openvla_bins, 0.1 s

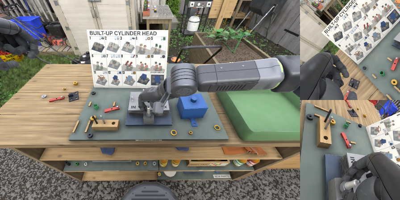R -5 48 506, 1 68 73, -84 -39 37, 13, tips 13 32 124, 25 61 126, 6 60 124, -10 41 57, -21 41 52. L -332 -98 329, -1 68 73, -26 70 -66, 17, tips 17 -24 106, 17 -70 108, 6 -44 74, -10 -40 66, -22 -39 59. Base. Head 0 45. Camera 495, 0 -68 -73

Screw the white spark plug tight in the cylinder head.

128 127 128 127 152 155 0 128 128 128 128 128 129 128 128 128 127 129 128 128 129 127 128 128 128 128 128 128 47 128 128 128 128 128 128 128 128 128 128 128 128 128 128 128 128 128 128 128 128
